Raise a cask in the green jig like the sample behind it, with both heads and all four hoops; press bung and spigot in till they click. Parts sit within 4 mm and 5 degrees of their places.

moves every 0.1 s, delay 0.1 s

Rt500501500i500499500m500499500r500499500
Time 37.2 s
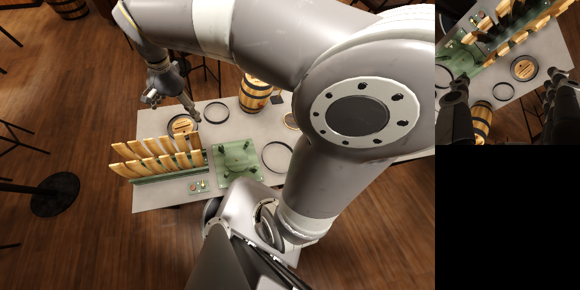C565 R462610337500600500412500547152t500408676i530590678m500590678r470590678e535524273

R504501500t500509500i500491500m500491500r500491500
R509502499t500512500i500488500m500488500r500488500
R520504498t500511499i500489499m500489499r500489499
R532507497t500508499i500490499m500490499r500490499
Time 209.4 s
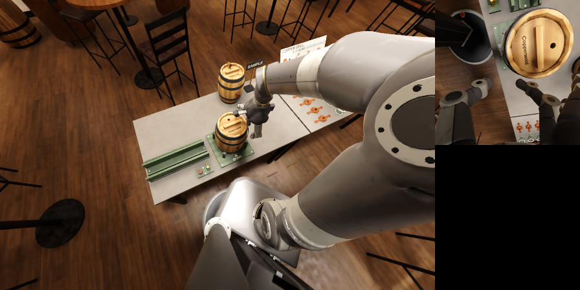C565 R541649340500600500482500598045t500459676i530624657m500527678r470625657e548519264

B473501455
Rt500510497i500498502m500483494r500497502 B482501470
Rt500504500i500501500m500499500r500499500 B492501486
R499501501t500509498i500498502m500489497r500498501
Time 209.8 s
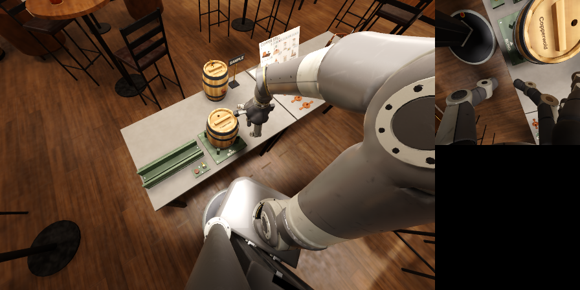C565 R541649340500600500482500598025t500470675i530624657m500519676r470623658e548519262

Rt500501501i500501500m500508503r500502498
Rr500502499
Rm500508502
hold
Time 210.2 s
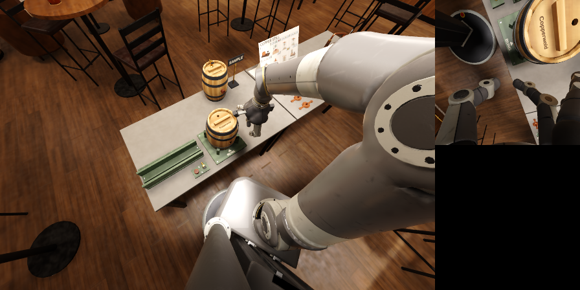C565 R540649340500600500482500598027t500473675i530624657m500523678r470625656e548519262

hold
hold
R500500502500505501500 B500500500
R500500504499511502500
R499499509497521503500
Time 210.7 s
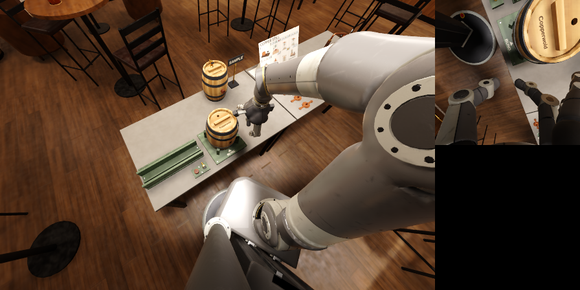C565 R540649340499600500485500599030t500472676i530624657m500525678r470625657e548519262

R499499513496530503500
R498500516494537504500
R498499517493542505500
R498499518492544504500
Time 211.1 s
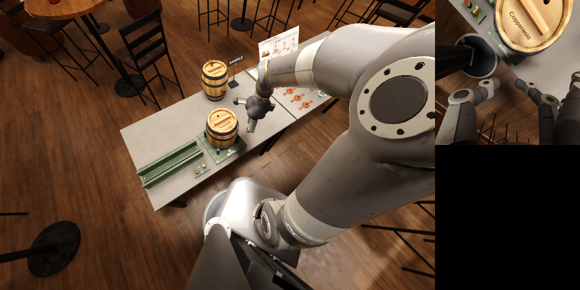C565 R540649345494600495527506596030t500472676i530624657m500525678r470625657e548521269

R498499518491544503500
R498501518489543502500
R498502518488543502500
R498505519488543501500
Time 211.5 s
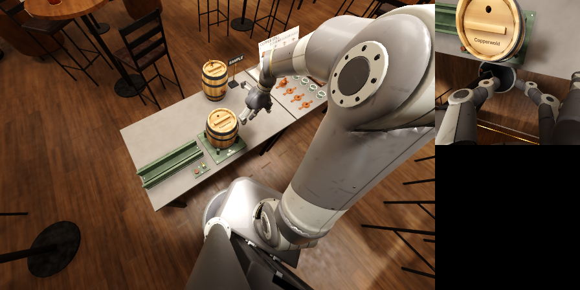C565 R538649353484598488580520556030t500472676i530624657m500525678r470625657e547525279

R498507518487543500500
R498509518485542499500
R498510518484541499500
R498511518483541498500
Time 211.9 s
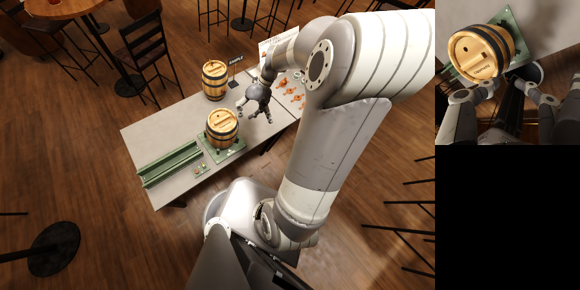C565 R537651361474595482596525490030t500472676i530624657m500525678r470625657e545532292

R498510518483540497500
R498509516484536497500
R498508513486531497500
R500506509489522498500
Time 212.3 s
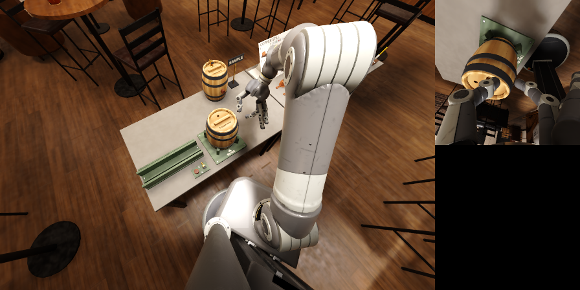C565 R536656368465590476572510432030t500472676i530624657m500525678r470625657e543540303

R500503506494512499500
R500502503498505500500
R500500500499502500500
hold
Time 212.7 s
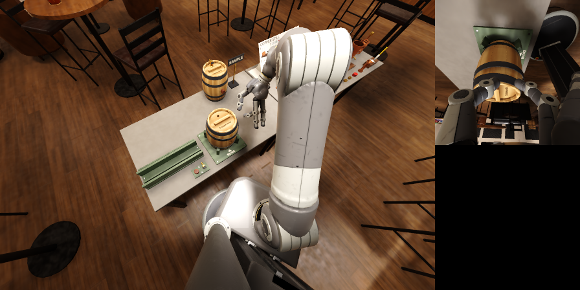C565 R535657371461588474555500416030t500472676i530624657m500525678r470625657e542544308

R500500500
R500501500501499500500
R498503499502499497500
R497506498504500494500
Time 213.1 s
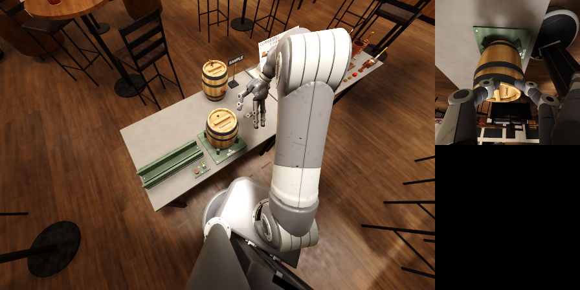C565 R536658371461588474555500416030t500472676i530624657m500525678r470625657e542545308

R495510496507500490500e480491486
R495513495508500488500
R494515496507500490500
R496516497505500494500
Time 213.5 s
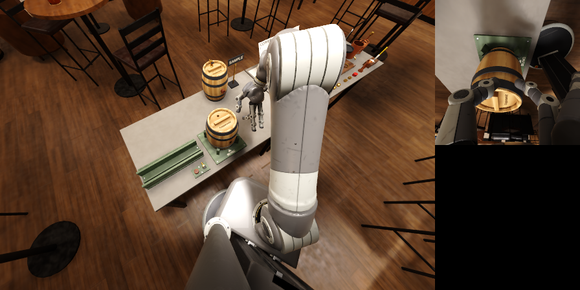C565 R534662370473595482555500416030t500472676i530624657m500525678r470625657e535541303

R498516498502500497500
R499514499
R500513500
R501513501
